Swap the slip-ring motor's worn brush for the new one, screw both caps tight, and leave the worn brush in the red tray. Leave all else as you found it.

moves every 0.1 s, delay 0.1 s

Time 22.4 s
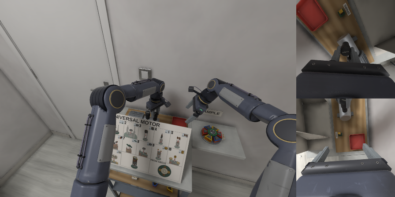C540 R557641375459591510525500597110e593573293 L512658388500600500438500422030e469573328

L499499499500445500500
L499499499500444500500
L499499499500444500500
L499499499500445500500e510499497
L499499499500444500500
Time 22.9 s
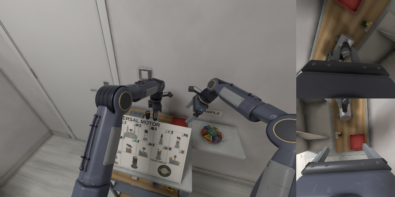C540 R557641376459591510525500597110e593573293 L512658389500600500535500406030e475570325

L499499499500445500500
L499499499500458500500e515500495
L499500498499470500500e526500491
L499500498499478500510e537502487
L499499499500487500508
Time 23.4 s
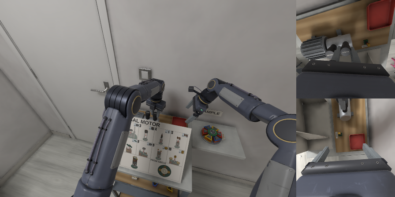C540 R557641376459591510525500597110e593573293 L512658389500600500588500453030e486570320

L499499499500495500500e512504497
hold
hold
hold
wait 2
L500499499500514500500
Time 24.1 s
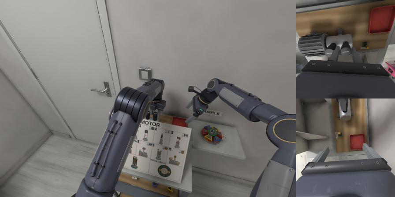C540 R557641376459591510525500597110e593573293 L512658389500600500590500457038e489570319

L500499499500529500500
L499499499500543500500
L499499499500551500500
L499499499500554500500
L500499499500554500500
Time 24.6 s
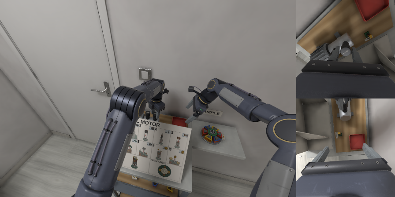C540 R557641376459591510525500597110e593573293 L512658389500600500542500409038e484570321

L499500499500555500500
L499499499500556499500
L499499499500556499500
L500499498500555500500
L500500498500556500500
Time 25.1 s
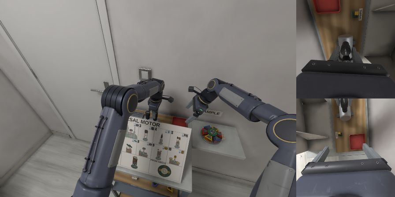C540 R557641376459591510525500597110e593573293 L512658389500600500444500417038e477570324

L499500499500556500500
L499499499500555500500
L500499499500556500500
L500499499500556500500
L500499499500556500500
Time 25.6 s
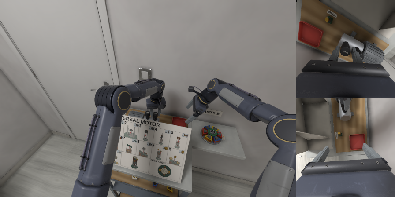C540 R557641376459591510525500597110e593573293 L513658388500600500400500506038e471572327

L499499499500555500500
L499500499500555500500e488508508
L500500499500556500500
L499499499500555500500
L499499499500555500500
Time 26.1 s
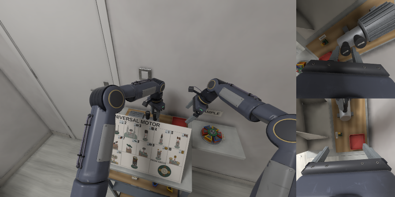C540 R557641376459591510525500597110e593573293 L513658389500600500454500589038e466575330

L500500498500555500500
L500500499500555500500
L500499499500556500500
L499499499500555499500
L500499499500556499500
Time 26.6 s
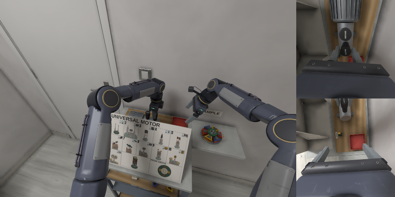C540 R557641376459591510525500597110e593573293 L513658388500600500552500585038e461578332

L499499499500556500500
L500499499500556500500
L500500499500556500500
L500500499501553500500e493511506
L499499499501546500500
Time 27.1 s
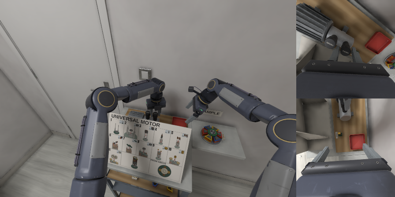C540 R557641376459591510525500597110e593573293 L512658389500600500600500499038e457582335

L499499498500536500500
L500499498500521500500
hold
L500499499500501500500
L500499499500500500462
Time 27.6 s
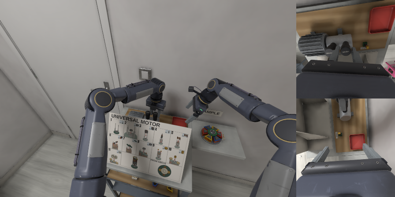C540 R557641376459591510525500597110e593573293 L512658388500600500590500456038e456583336

hold
hold
hold
hold
hold
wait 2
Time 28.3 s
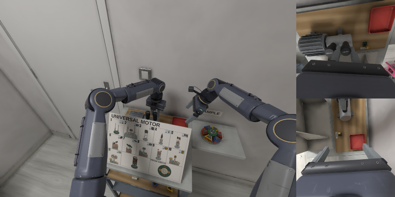C540 R557641376459591510525500597110e593573293 L513658388500600500590500457030e456583336

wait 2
L499499499500486500500
L499499499500471500500
L499499499500458500500
L499499499500449500500
L499499499500445500500
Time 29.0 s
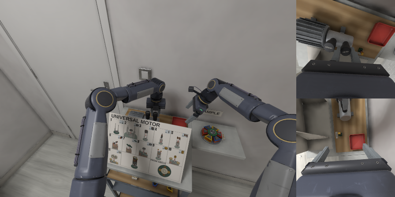C540 R557641376459591510525500597110e593573293 L512658388500600500599500513030e458581334

L499499499500443500500
L499499499500443500500
L499499499500443500500
L499499499500445500500
L499499499500445500500e506497497
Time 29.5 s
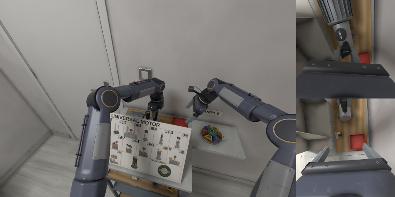C540 R557641376459591510525500597110e593573293 L512658388500600500538500592030e463577332

L499499499500444500500
L499499499500443500500
L499499499500445500500
L499499499500444500500
L499499499500444500500
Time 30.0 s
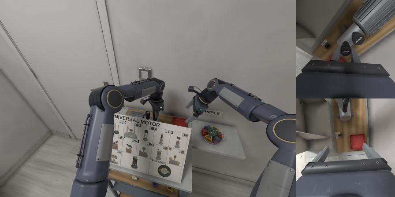C540 R557641376459591510525500597110e593573293 L512657389500600500440501580030e467574329

L499499498500444500500
L499499498500443501500
L499499498500445501500
L499499498500445500500
L499499498500444500500
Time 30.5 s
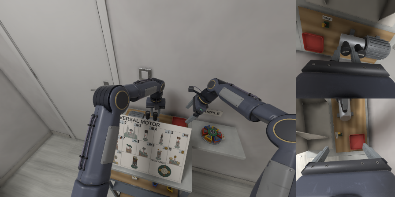C540 R557641375459591510525500597110e593573293 L512657388500600500401500489030e473571326

L499499498500444500500
L499499498500443500500e511500498
L499499498499444500500
L499499498499445500500
L499499498500444500500
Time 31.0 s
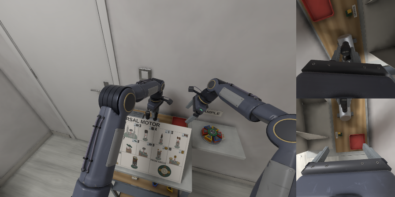C540 R557641375459591510525500597110e593573293 L512657388500600500460500408030e478569323

L500499498500445500500
L500499499499443500500
L500499499499444500500
L499499499500444500500
L499499499500445500500
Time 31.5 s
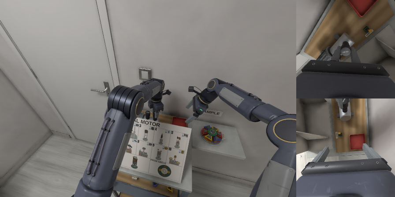C540 R557641376459591510525500597110e593573293 L512657389500600500558500419030e486569320

L499500499499453500500
L499500499499463500510e518506495
L499500499500479500508
hold
hold
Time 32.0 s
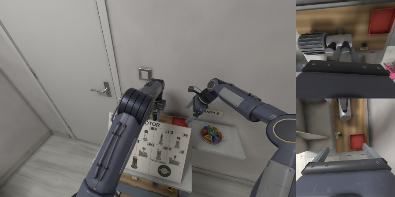C540 R557641376459591510525500597110e593573293 L512657389500600500592500461040e492570318

hold
L500499499500500500500
hold
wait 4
L499499498500514500500
L499499498500529500500
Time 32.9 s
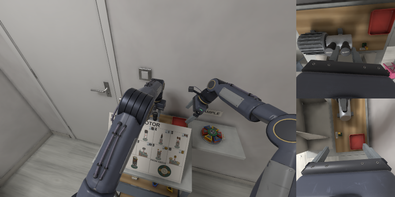C540 R557641376459591510525500597110e593573293 L512657388500600500589500454038e492570318

L499499499500542500500
L499499499500550500500
L499499499500554500500
L499499499500556500500
L500499499500556500500
